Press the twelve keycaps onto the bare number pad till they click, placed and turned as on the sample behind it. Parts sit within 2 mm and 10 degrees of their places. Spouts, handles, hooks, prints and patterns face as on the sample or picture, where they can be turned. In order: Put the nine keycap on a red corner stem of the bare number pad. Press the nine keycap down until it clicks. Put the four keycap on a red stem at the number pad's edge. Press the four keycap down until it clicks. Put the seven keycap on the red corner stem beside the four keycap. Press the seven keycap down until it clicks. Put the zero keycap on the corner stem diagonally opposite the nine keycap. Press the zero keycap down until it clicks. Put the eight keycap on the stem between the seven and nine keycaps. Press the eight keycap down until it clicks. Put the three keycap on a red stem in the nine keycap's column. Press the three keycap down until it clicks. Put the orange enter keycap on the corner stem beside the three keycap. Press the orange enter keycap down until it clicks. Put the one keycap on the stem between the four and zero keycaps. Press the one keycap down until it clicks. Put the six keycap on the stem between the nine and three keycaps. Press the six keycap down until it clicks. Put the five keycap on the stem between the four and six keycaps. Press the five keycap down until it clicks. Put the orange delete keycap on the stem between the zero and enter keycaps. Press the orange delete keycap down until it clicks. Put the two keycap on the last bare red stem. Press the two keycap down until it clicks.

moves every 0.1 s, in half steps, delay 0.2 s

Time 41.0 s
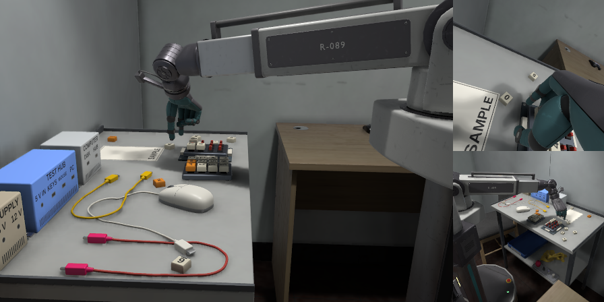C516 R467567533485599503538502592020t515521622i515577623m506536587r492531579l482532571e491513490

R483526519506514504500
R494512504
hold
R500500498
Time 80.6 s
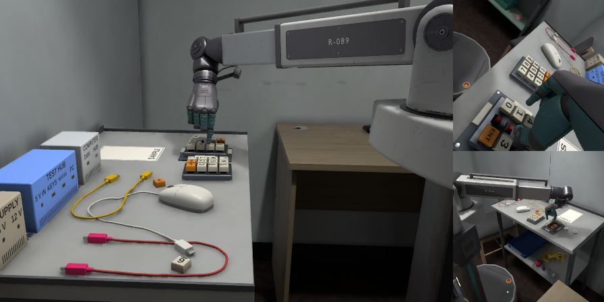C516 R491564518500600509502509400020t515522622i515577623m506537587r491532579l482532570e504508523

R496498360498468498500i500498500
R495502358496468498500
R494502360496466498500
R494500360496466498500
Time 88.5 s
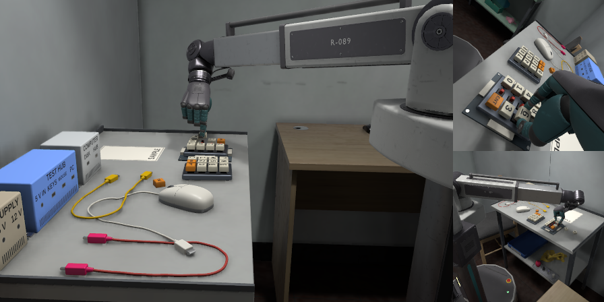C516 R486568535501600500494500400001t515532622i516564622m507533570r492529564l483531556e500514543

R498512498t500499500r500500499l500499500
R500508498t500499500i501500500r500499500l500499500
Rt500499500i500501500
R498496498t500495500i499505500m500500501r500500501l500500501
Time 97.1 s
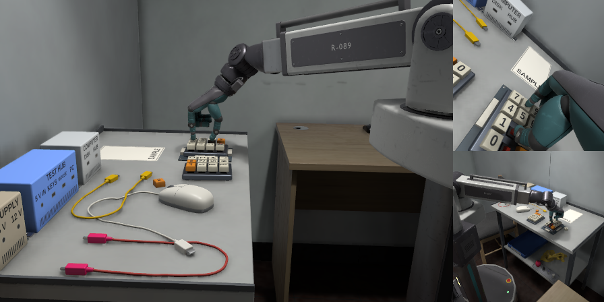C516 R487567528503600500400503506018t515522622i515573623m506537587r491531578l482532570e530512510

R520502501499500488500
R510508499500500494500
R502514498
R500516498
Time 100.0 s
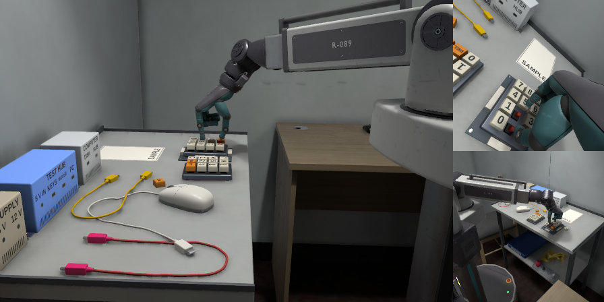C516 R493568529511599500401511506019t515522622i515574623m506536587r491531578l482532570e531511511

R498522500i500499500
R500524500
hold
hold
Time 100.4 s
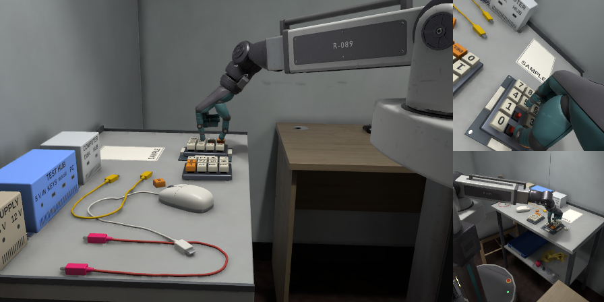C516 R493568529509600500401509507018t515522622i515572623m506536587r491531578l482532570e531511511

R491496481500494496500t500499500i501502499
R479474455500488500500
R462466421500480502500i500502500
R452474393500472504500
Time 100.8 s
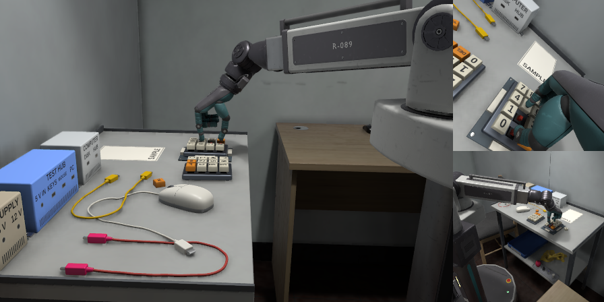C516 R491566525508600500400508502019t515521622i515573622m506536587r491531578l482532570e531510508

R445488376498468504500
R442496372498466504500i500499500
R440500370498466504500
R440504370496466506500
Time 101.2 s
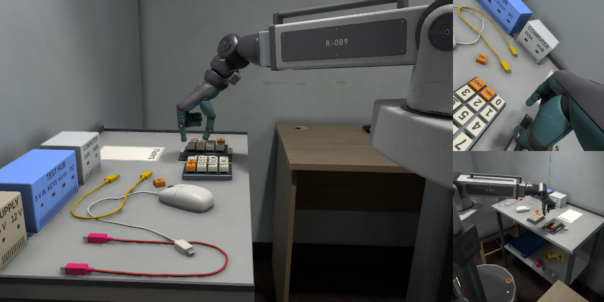C516 R480562501505600502402505481020t515521622i515575623m506536587r491531578l482532570e523507493

R445520378496468506500
R450540393496472504500
R464550426498480502500
R481548461498490502500
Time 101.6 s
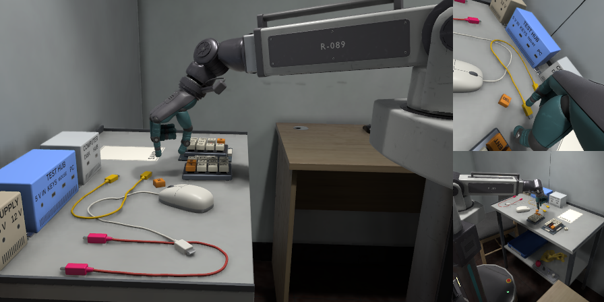C516 R468567476502600502409502459019t515521622i515574623m506536587r491531578l482532570e512511477

R493530484498496502500
hold
hold
hold
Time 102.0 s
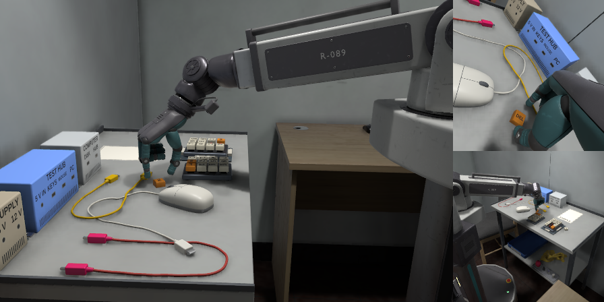C516 R466573471501600501411501455019t515521622i515574623m506536587r491531578l482532570e510517475

hold
hold
R496502500
hold
R498502500
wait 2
R498514500t500501500i500499500
R500528500t500505500i500496500
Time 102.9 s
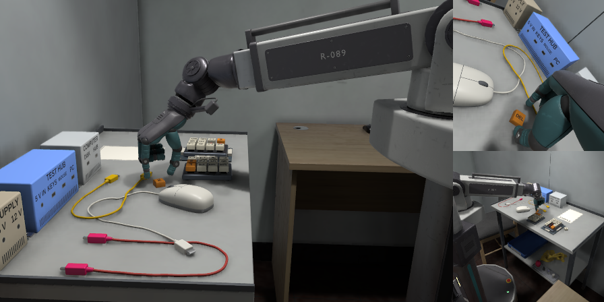C516 R465573471500600501411501455019t515521622i515574623m506536587r491531578l482532570e510517475

R500526498t500508500i500492500
R498514498t500510500i500490499
Rt500501500i500498500
R498502500t501505498i501494499m500499498r500500498l501500499
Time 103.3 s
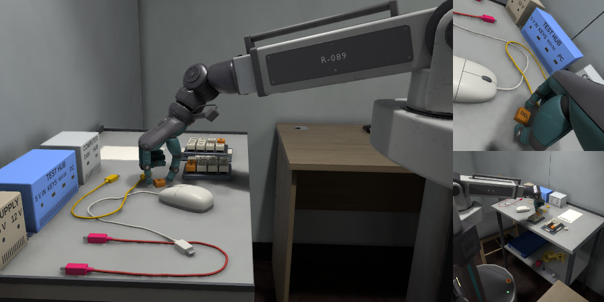C516 R466577471501600501411501455011t515527622i515568623m506536587r491531578l482532570e510521475

Rt500501500i500500501m499500500r500500499l500500501
Rt500503501i500498500m500500501
Rt500502500m500500501l500500501
Rt501508497i501491498m501499497r501499496l501500498
Rt501514494i502485496m500498496l502499496
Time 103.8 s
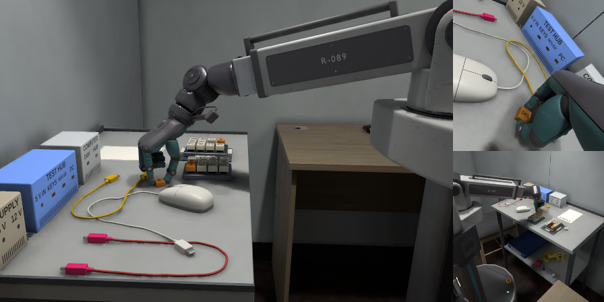C516 R466578471500600501411501455005t515531622i515565623m506536587r491531578l482532570e510521475

Rm500498496r500499496
R500496502t501514495i502486497m500498496r500499496l502500496
R505476516500504500500m500498496r500499496l501500496
R511452535500508500500m500499496r500499496l501499496
R521440565500516500500t502516495i502485496m500499496r500499496l501499496
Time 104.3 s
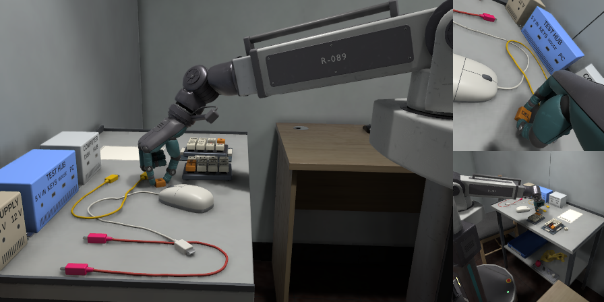C516 R466577471501600501411501455001t515532621i516563622m506533581r492530573l483531564e511519476

R533442588500522500500m501499496r500499496l501500496
R542456603500526500500m501499496r500499496
R548472609500528498500m500499496r500499496
R552488606500528498500m500500496r500500496l500501498
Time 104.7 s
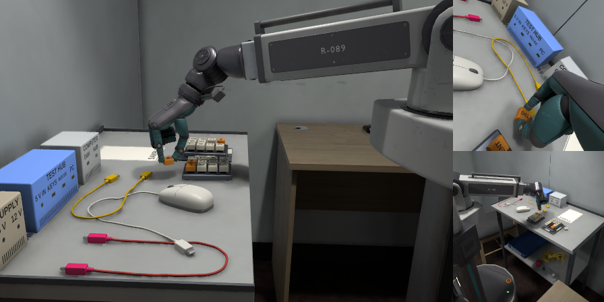C516 R472565486500600501406500467001t515532621i516563622m507532576r492529569l484530559e518510486

R558498604502528500500
R562502600502528500500
R565502595502526498500m500501498r500500497
R565508587502526498500
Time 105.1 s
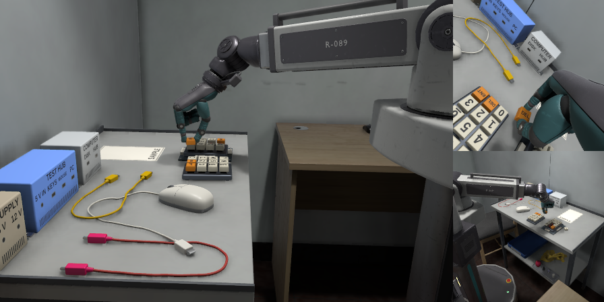C516 R484562509500600500401500486000t515532621i516563622m507532572r492529565l483531556e530509500

R560516576502524498500
R540522549502516500500
R520522525502508500500
R507516510
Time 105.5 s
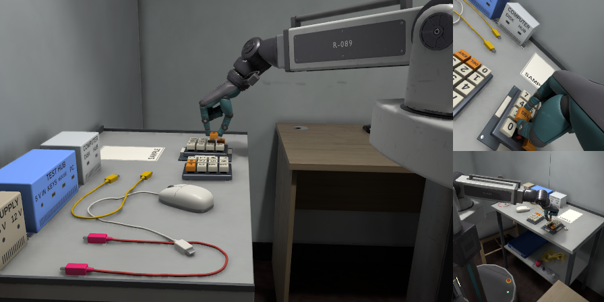C516 R497565526500600500400500504001t515532621i516563622m507533571r492528564l483531556e540511508

hold
hold
hold
hold
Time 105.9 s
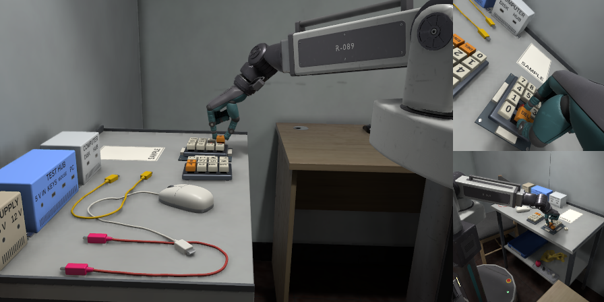C516 R499567528500600501400500506001t515532621i516563622m507533570r492528564l483531556e541512509

R498506498500502500500t502512496i502488497r500500499
R498512498t501504499i501496499
R498514498500502498500t500499500i500501500r499500500
R498512498r499500500
R498508498t500499500r500500499
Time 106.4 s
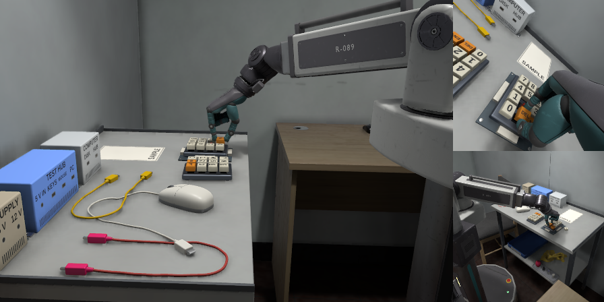C516 R499569528500600500400500507002t515531622i516564622m507533571r492528564l483531556e541513509

Ri500501500r500500499
R498496498t500497500i499503501m500500501r501500500l500500501
R498492498t500493500i499507501m500500503r500500503l500499504
R498492498t500494500i499508500m499501510r499501506l500499507
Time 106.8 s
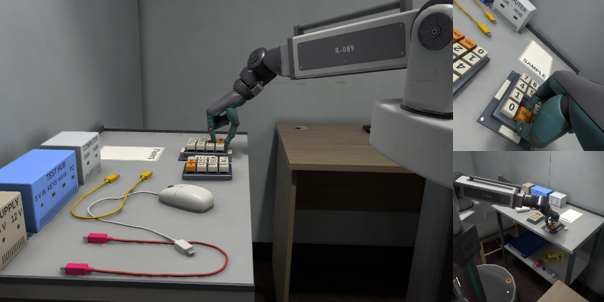C516 R499570528501600500400501507005t515529622i516565622m507533571r492528564l483531556e540514509

Rt500497500i500505500m500501506r499501505
Ri500501500m500500507r499503506l499501508
Ri500499500m500501506r500502505l500501507
R500498498r500501503l500501505
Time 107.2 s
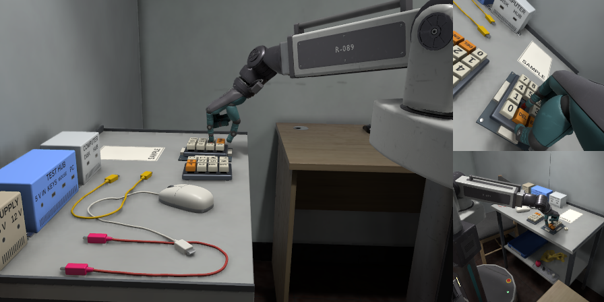C516 R499569528501600500400501507014t515524622i515572623m507533579r492530572l483531563e540513509

R506490498500500496500r500500502l500501503
R514484499499500492500m500501503r500500502l500501502
R522486498499500488500m500501502l500501502
R528494498499500486500m500501502l500501502
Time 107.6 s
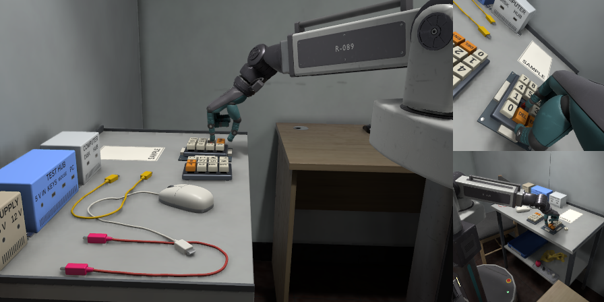C516 R500568528503600500400503507014t515524622i515571623m507534584r492531576l482532568e540513509

R522502498499500488500m499502501
R512508499
R504512500
R502516500
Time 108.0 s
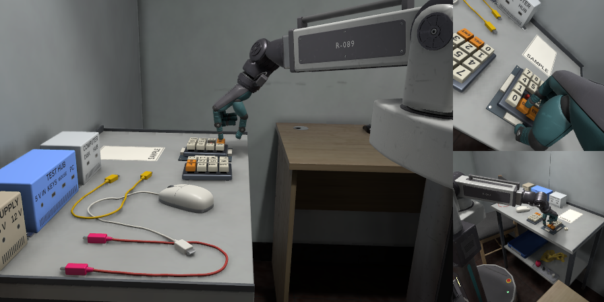C516 R505567527511599499401511507015t515524622i515571623m506536586r492531578l482532570e542510509

R500518500
R500524500
R500524500
hold
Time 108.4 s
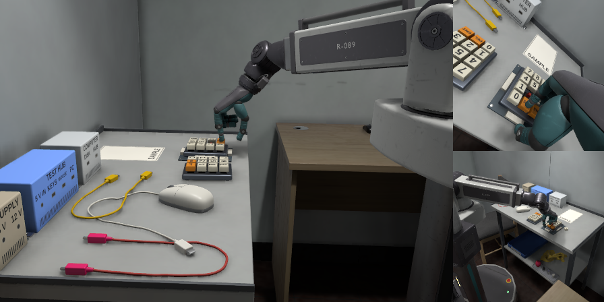C516 R505568527509600500401509508015t515524622i515570623m506537586r492531578l482532570e542511509

hold
R485502511500512498500t500502500i501499499
R464486527500528500500
R436480553502550504500
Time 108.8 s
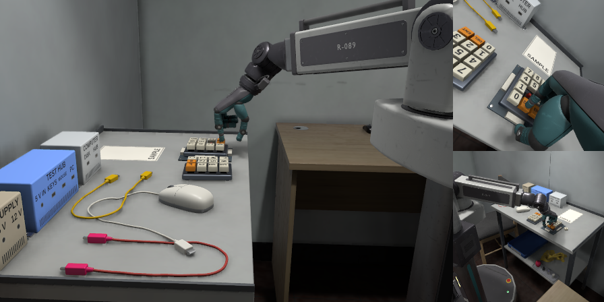C516 R504568528508600499401508510014t515524622i515569623m506537586r492531578l482532570e542511509

R415486572504566506500i499501500
R408504579505572508500i499501501
R413520575507568508500
R440534551506548506500
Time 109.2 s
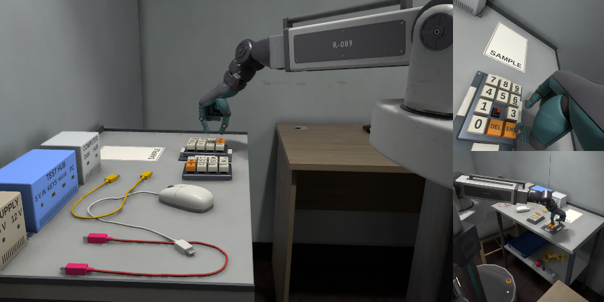C516 R489566542504600498414504551013t515526622i515570623m506537587r492531578l482532570e528511513

R466536527504526504500
R485524509
hold
R500502498502502500500
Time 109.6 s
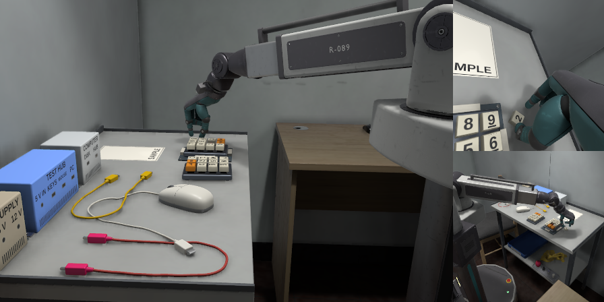C516 R480572549501600499428501569013t515526622i515570623m506537587r492531578l482532570e520516514

hold
hold
R498514498
R500526498
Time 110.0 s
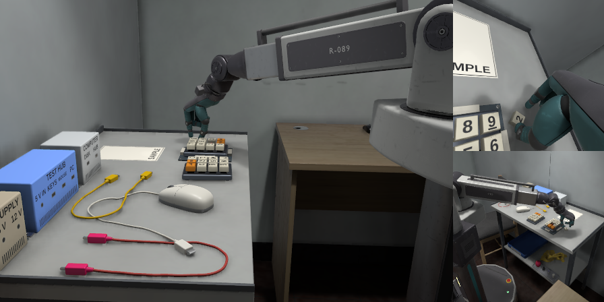C516 R480573549501600500428500570013t515526622i515570623m506537587r492531578l482532570e519517514

R500524498
R498512500
R498506498
hold
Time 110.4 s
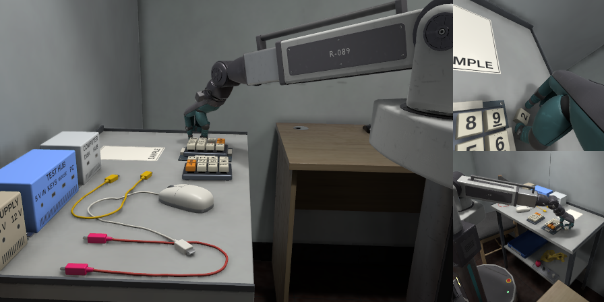C516 R480577549501600500428500570013t515526622i515570623m506537587r492531578l482532570e519521514

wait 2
Rt500503500i501494499
R498498500t500504500i501492499
Rt500504500i501495499
Rt500504500i499500500
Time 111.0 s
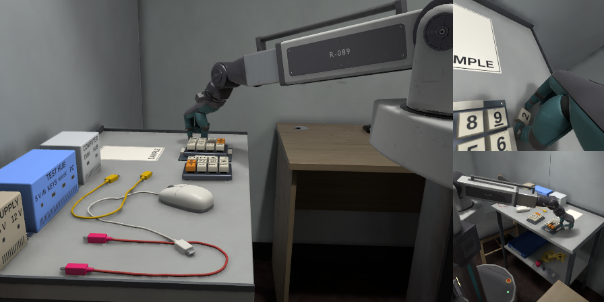C516 R480578549501600500428500570010t515527622i515566623m506537587r492531578l482532570e519521514

Rt500499500i499505501
Rt500505499i500498500m501499499r500500499l501500500
Rt501512496i502488498m501498496r500499496l501499497
Rt502517494i503483496l502499496
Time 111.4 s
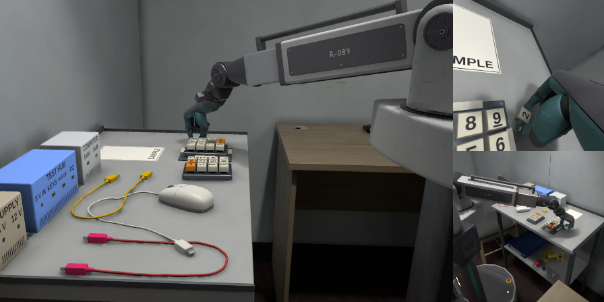C516 R480577550501600500428500570007t515529622i515567623m506537586r492531578l482532570e519521514

R498496496500502500500m500498496r500499496
R501474490500514500500t502517495i502484496m500498496r500499496l502500496
R506448479500532500500m500498496r500499496l501499496
R515442457500558500500m500499496r500499496l501499496
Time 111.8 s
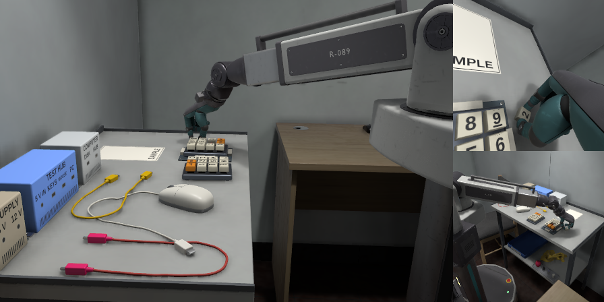C516 R480577549501600500430500571001t515532621i516563622m507534582r492530574l483531566e519519513

R527452434500580498500i502485496m500499496r500499496l500499496
R542472419502588500500t502515495i502488497m500499496r500499496
R550492418502582500500t501513496i501490498m500499496r500499496l500500497
R539504437502558498500t501512496m500499496r500499496
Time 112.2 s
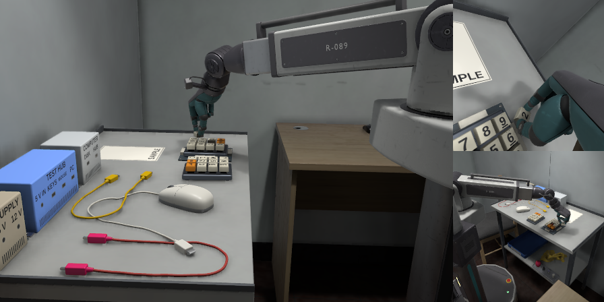C516 R484567541501600499460501592001t515532622i516562622m507533577r492529570l483530561e516512501

R523506464500532498500i502488497m500500496r500500496l501501498
R509506483500514498500
hold
Rt502515494i502486496m500500498r499501498
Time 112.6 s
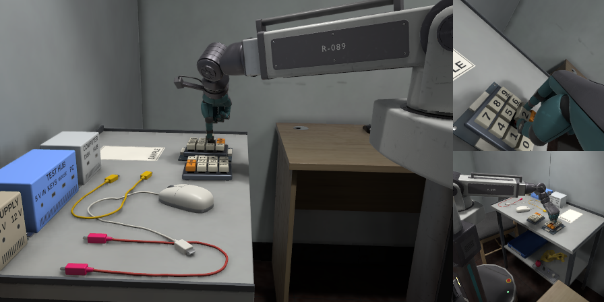C516 R492566528500600501503499600000t515533622i516563622m507532572r492528565l483531557e515512485

Rt502516494i502485496
Rt502517494i502484496
Rt502516494r500500498l500500501
R498502500t501508497i501492498r500500499
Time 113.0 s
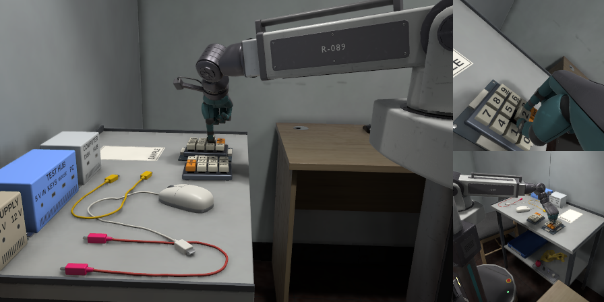C516 R492566528500600501504499600000t515533622i516564622m507532570r492529564l483531556e515512485

R498508498498502498500t500499500i500499500r500500501l501500500
R500510498i500501500r500500501l501500500
R498508498500502500500t500499500r500500499
R498504500r500500499
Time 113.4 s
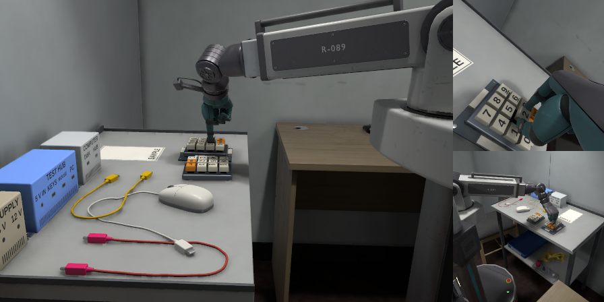C516 R492567528501600500505500600002t515532622i515565623m507532570r492529565l483531556e514513485

Rt500499500i500501500
Rt500496500i500504500
Rt501495500i500504500
Rt501495500i500502500
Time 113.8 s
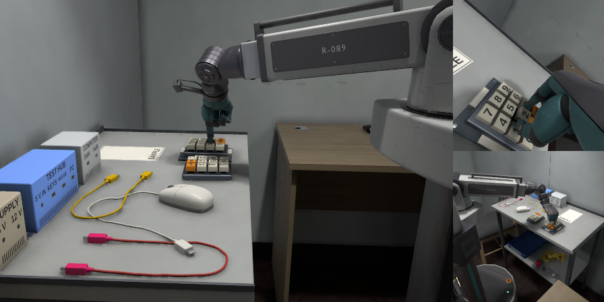C516 R492568528501600500506500600003t515531622i515566623m507532570r492529565l483531556e514513486

Rt501495500i500499499
Ri500498499
R500496494498500500500t500497501i500498500
R499490488494500500500i500498500
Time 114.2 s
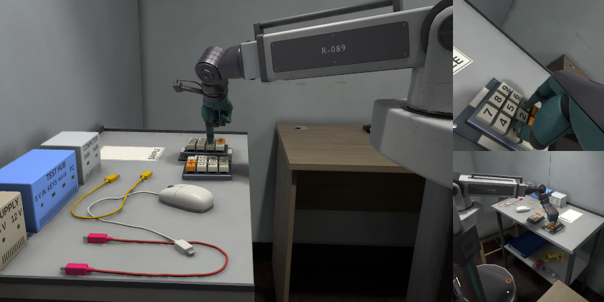C516 R492568528501600500506500600008t516528621i515568623m507532570r492529565l483531556e514513486

R499488480490500501500i499500500m500500504r500500503l500499503
R498492472486500501500t500499500i500502500m500502511r499501507l499500508
R500498472488500499500i500504500m500502508r499501505l499500507
R499504482492500499500m500501505r500500503l499502509
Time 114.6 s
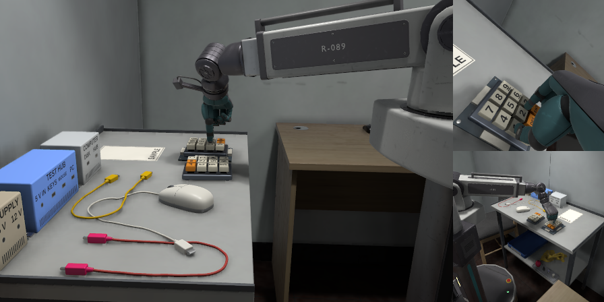C516 R492566525500600495506505600010t515524622i515567622m507532572r492529567l483530558e515510485

R499510492m500501503r500501503
R500514496498500500500m500501503r500501503l500501506
R498516496m499501503r500501503
R498522496m499501503r500501503l501501502
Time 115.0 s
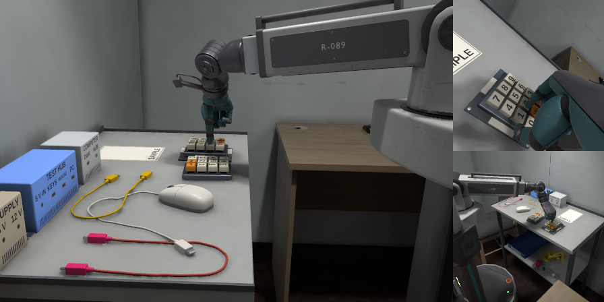C516 R492567521501600490506510599013t515524622i515570622m507534579r492530573l482532566e515510484

R498524498i499502501m500501503l501501502
Rm500501503
Rm500501503
R500522496i500504500
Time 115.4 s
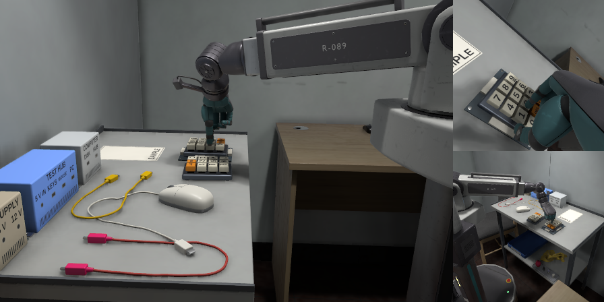C516 R492568521500600492506508599013t515524622i515569622m506535583r492531577l482532570e515511484

hold
R500510498496500498500t500498500i500507500
R498486498500500498500t500495500i500511500
R496460500504500500500t500492500i500515499
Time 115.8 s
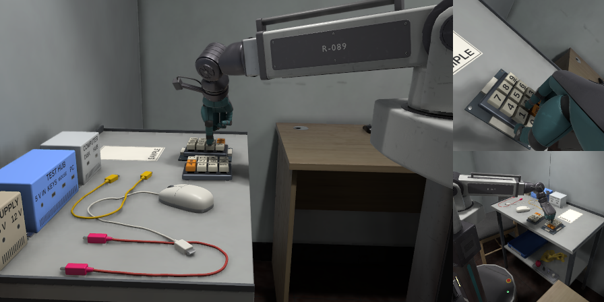C516 R492568521500600492505508600014t515524622i515569623m506536586r492531578l482532570e515511483

R496434500506500500500t500490500i500512499m500500501r499500500
R498426498506500500500t500491500i500506499
R498426496508500499500i500502500
R498434498
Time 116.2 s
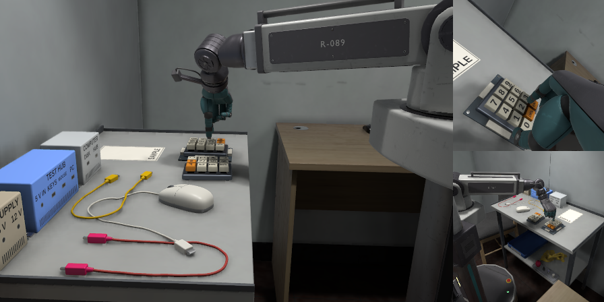C516 R492560521500600495505505600029t515516622i515584623m506536586r492531578l482532570e515506482

R498452498504500500500
R500472500504500500500i500499500
R498488498
hold
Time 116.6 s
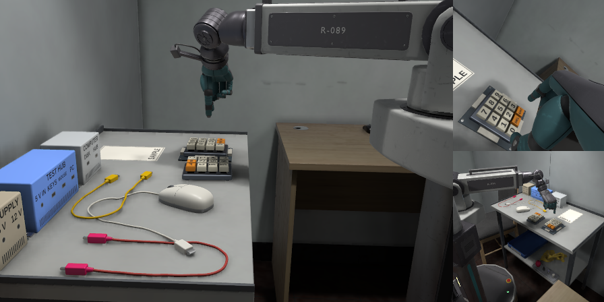C516 R492546521500600500506500600035t515511622i515586623m506536587r491531578l482532571e515495480

hold
hold
hold
hold
